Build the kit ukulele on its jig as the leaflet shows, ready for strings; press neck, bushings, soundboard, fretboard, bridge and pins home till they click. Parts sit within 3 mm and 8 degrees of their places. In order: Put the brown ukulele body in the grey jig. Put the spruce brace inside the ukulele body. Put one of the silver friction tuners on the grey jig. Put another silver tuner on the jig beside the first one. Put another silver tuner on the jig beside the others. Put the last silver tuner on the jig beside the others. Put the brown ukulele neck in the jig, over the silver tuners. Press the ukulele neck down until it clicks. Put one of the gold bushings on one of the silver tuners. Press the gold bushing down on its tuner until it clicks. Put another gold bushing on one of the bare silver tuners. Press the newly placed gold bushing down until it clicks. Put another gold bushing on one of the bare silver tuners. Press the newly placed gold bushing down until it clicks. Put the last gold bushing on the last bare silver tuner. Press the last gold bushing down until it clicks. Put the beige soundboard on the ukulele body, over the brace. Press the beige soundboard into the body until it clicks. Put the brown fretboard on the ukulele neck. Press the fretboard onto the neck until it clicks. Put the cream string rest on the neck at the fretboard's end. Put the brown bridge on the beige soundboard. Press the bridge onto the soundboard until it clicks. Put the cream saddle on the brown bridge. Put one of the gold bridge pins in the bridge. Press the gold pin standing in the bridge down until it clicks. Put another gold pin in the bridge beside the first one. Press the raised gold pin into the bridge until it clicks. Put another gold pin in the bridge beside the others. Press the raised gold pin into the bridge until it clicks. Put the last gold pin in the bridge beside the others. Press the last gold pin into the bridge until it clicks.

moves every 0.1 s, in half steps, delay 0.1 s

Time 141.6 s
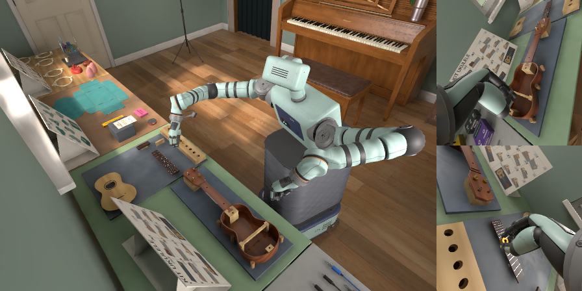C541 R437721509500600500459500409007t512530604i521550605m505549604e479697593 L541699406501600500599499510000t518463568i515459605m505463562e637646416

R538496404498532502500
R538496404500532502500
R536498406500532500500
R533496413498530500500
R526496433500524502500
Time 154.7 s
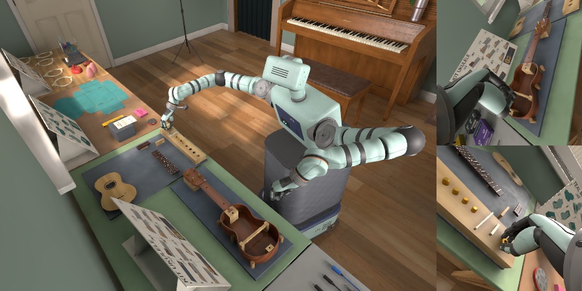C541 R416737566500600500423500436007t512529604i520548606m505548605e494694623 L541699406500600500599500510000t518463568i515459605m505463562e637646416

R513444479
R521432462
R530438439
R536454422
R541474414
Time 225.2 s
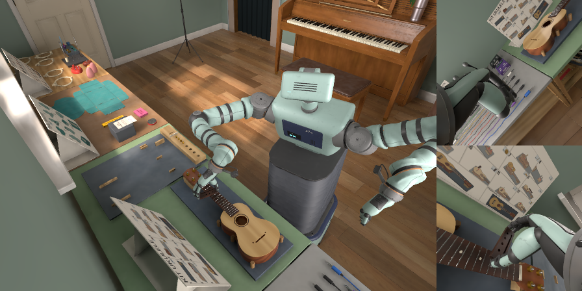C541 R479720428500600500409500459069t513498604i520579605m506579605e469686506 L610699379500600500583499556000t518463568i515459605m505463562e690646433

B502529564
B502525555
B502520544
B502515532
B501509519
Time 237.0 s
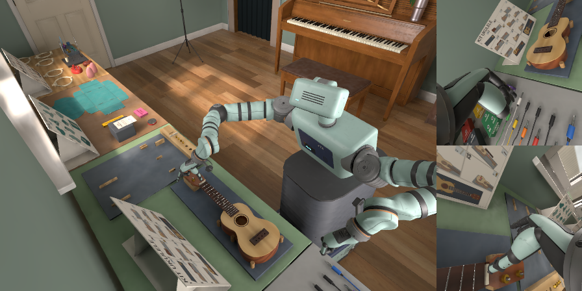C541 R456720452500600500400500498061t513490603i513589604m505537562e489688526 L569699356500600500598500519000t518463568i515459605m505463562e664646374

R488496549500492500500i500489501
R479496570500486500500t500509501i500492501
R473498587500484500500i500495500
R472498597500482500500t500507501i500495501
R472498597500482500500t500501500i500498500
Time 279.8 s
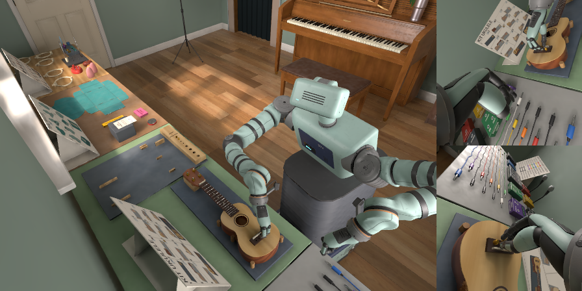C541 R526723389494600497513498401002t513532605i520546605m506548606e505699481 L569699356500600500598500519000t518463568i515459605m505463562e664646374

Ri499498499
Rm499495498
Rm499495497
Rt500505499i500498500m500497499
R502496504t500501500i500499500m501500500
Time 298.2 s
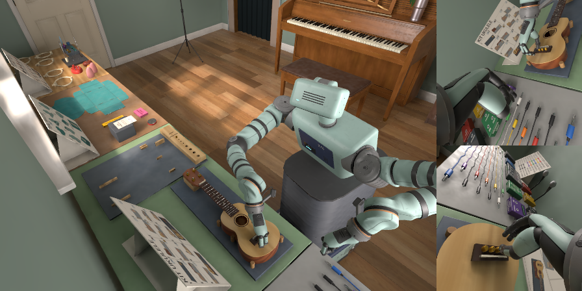C541 R523724382499600500512500401016t512525603i521554605m506555605e508697476 L570699356500600500598500519000t518463568i515459605m505463562e664646374

R479468540498506500500t500498501
R463478572498510500500t500502500
R453488591500510498500
R448494594500512498500
R448498596502512500500
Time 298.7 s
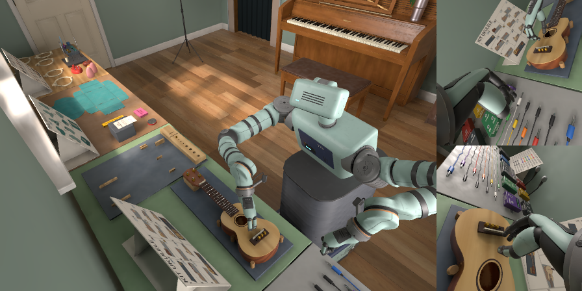C541 R514719398500600499505499400019t512523605i521554605m506555605e499696488 L569699356500600500598500519000t518463568i515459605m505463562e664646375

R448498596502512500500t500501500e471512589
R448498596502512498500
R446498598502512498500
R446498598502512498500
R446498596502512500500
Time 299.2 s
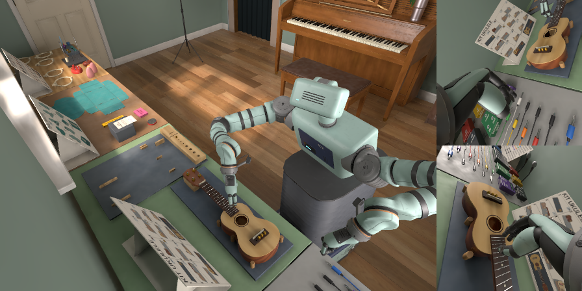C541 R499719424500600499493499400018t512524605i521554605m506555605e491698514 L569699356500600500598500519000t518463568i515459605m505463562e664646374

R448498596502512500500
R448496596502512498500
R446496596502512498500
R446498596500512500500e519498589
R446498596500512500500e524496584
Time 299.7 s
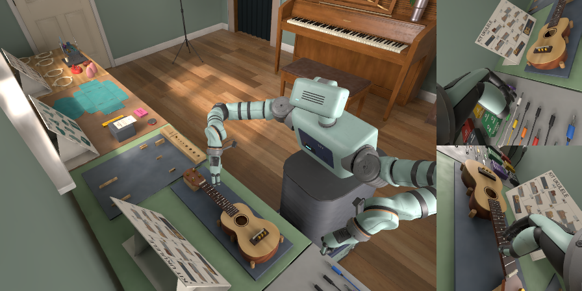C541 R484719450500600499482499402018t512524605i521554605m506555605e492696541 L569699356500600500598500519000t518463568i515459605m505463562e664646374

R446498598502512500500e527488578
R448498596502512500500
R448498596502512500500
R448496596502512500500
R448498594500512500500
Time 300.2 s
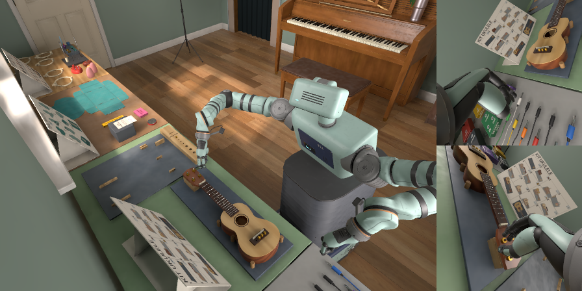C541 R469719476500600500471499404018t512524605i521554605m506555605e500692564 L569699356500600500598500519000t518463568i515459605m505463562e664646374

R448498594500512500500
R448498596502514500500
R450498595502512500500
R450498595502512500500
R448498594502512500500
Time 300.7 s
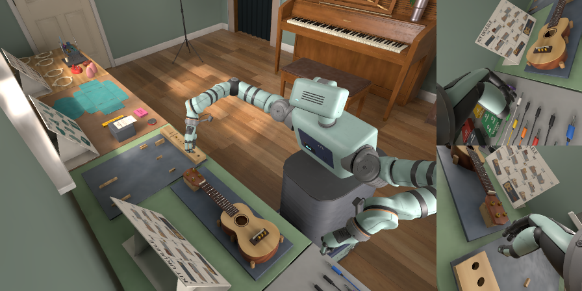C541 R454719502500600499460499408018t512524605i521554605m506555605e511683578 L569699356500600500598500519000t518463568i515459605m505463562e664646374

R450498595502512500500
R450498595502512500500
R450498595500512500500
R450502595500514500500
R452508593502514500500
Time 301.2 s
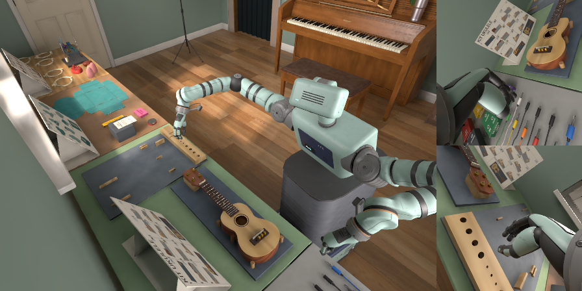C541 R439719528500600499450499413018t512524605i521554605m506555605e515680581 L569699356500600500598500519000t518463568i515459605m505463562e664646374

R458526583502512500500
R463544572502510500500
R474546551
R484538532502504500500
R494520513
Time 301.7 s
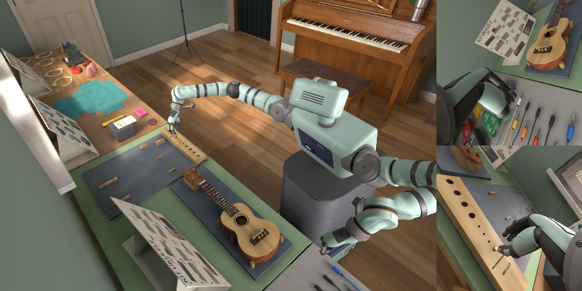C541 R429729548500600499443499418018t512524605i521554605m506555605e512689579 L569699356500600500598500519000t518463568i515459605m505463562e664646374

hold
hold
R502496500
hold
hold
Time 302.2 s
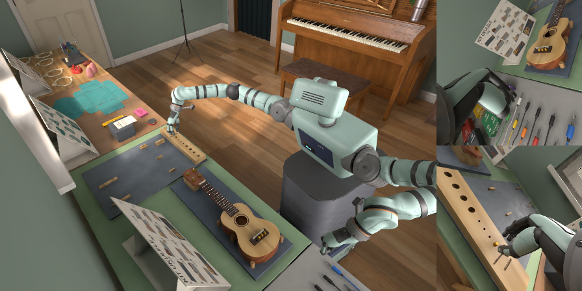C541 R428730549500600499442500419018t512524605i521554605m506555605e511690579 L569699356500600500598500519000t518463568i515459605m505463562e664646374

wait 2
R506496499
R508496499
hold
R504496500
hold
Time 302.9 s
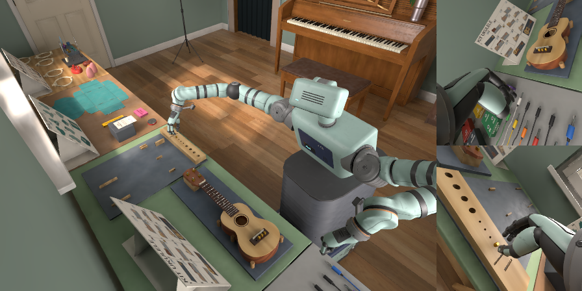C541 R428730549500600500442500419018t512524605i521554605m506555605e512690579 L569699356500600500598500519000t518463568i515459605m505463562e664646374

hold
R504512498
R506526497
R506528499
R504522500
R504512500
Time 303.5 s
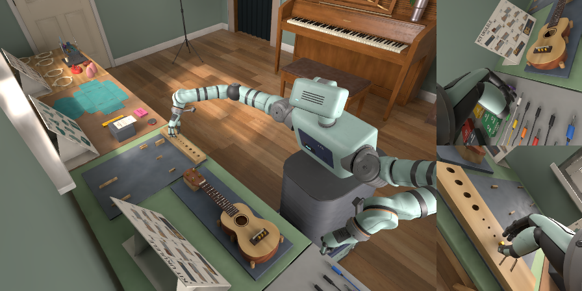C541 R429735548500600500442500419018t512524605i521554605m506555605e512692580 L569699356501600500598499519000t518463568i515459605m505463562e664646374

hold
hold
Rt500504500i499497500m500497500
R502496500t500506500i499495500m500495500
R500494500t500506500i500495500m500495500
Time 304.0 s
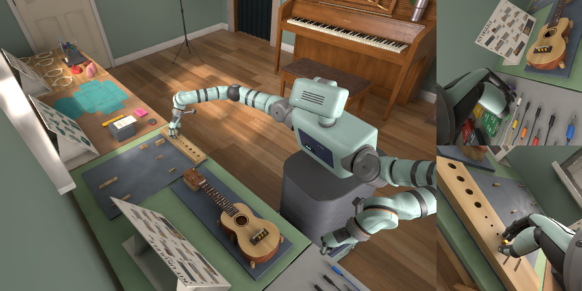C541 R429737548500600500442500419015t512525605i520553605m506553605e512693580 L569699356500600500598500519000t518463568i515459605m505463562e664646374

Rt500506500i500495500m500495500
Rt500506500i500495500m500495500
Rt500506500i500494500m500495500
Rt500501500m500499500
Rt501506498i499498499m500498499
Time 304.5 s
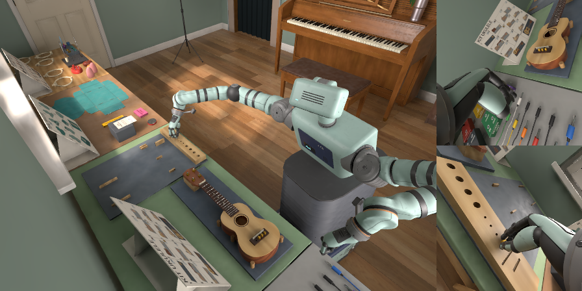C541 R429737548500600499442500419003t512531606i521546606m506548606e512693579 L569699356500600500598500519000t518463568i515459605m505463562e664646374

Rt501509496i499498498m499496497
Rt501508497m499497498
Rt501506498
hold
hold
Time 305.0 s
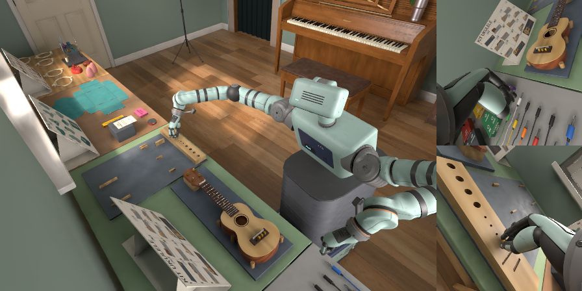C541 R429737548500600500442500419002t513532605i520546605m505548605e512693579 L569699356500600500598500519000t518463568i515459605m505463562e664646374

R504482498
R504464497
R509448489
R517436476502496500500
R530432453500492500500
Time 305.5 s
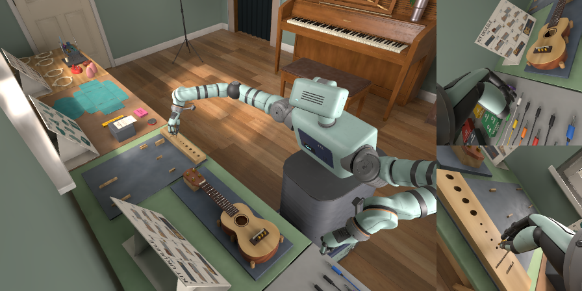C541 R430729546500600500442500418002t513532605i520546605m505548605e512690580 L569699356501600500598499519000t518463568i515459605m505463562e664646374

R542438433500490500500t500506498
R550460417500490500500t500507498m500496498
R554482408498488500500i499497499
R556494404498486500500
R556496404498488500500
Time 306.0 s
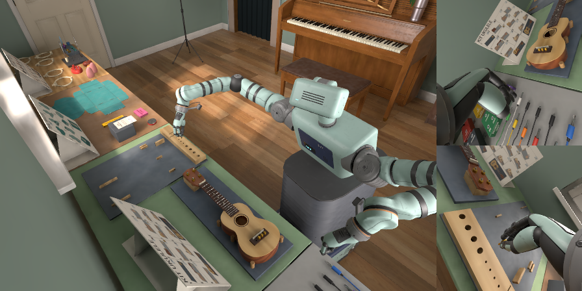C541 R441718525500600501451501413002t513533605i520546605m505548605e515681581 L569699356501600500598499519000t518463568i515459605m505463562e664646374

R556496406498488500500t499507498
R556496404498486500500
R556498404498486500500
R556498404498486500500
R556496404498486500500
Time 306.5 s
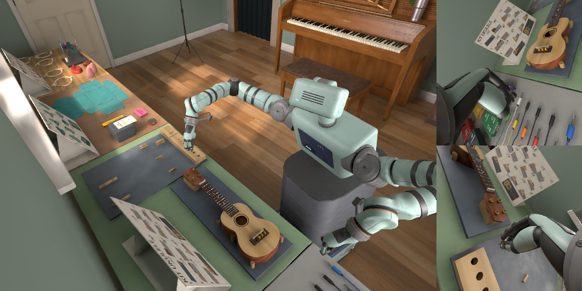C541 R456718499499600501461501408002t512533605i520546605m505548605e511684578 L569699356501600500598499519000t518463568i515459605m505463562e664646374

R554496404498488500500
R554496404498488500500
R556496404498486500500
R556498404498486500500
R554498406498488500500
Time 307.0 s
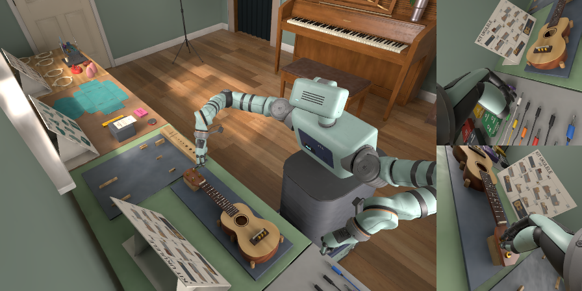C541 R471718472500600501473501404002t512533605i520546605m505548605e500692564 L569699356501600500598499519000t518463568i515459605m505463562e664646374

R554496406498488500500
R554496406498486500500
R554496406498486500500
R556496406498488500500
R556496408498488500500
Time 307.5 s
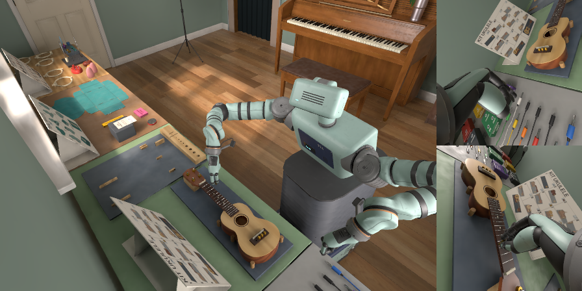C541 R486718445500600501485501401002t512533605i520546605m505548605e492696541 L569699356501600500598499519000t518463568i515459605m505463562e664646374

R554498408498488500500
R554498408498488500500
R554498406498488500500
R554498406498488500500
R554496408498488500500
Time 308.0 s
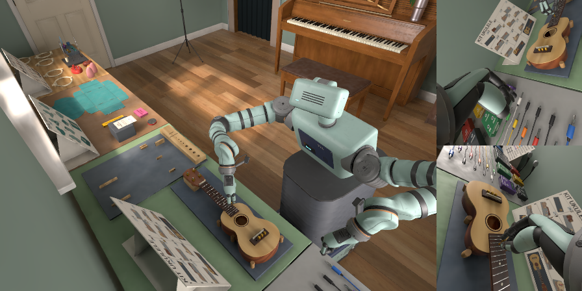C541 R501719419500600501497501400002t512533605i520546605m505548605e491697514 L569699356501600500598499519000t518463568i515459605m505463562e664646374

R552496408498486500500e532506403
R551498410498486500500e540506404
R551498412498488500500
R548498417498490502500
R536504436498492502500
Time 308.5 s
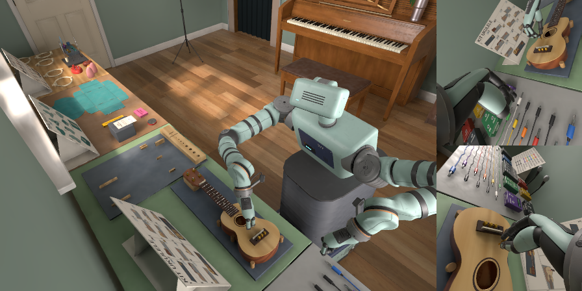C541 R516718393500600502509502400002t512533605i520546605m505548605e500696487 L569699356501600500598499519000t518463568i515459605m505463562e664646374

R523508457496494500500
R510504481
R502498498
hold
hold
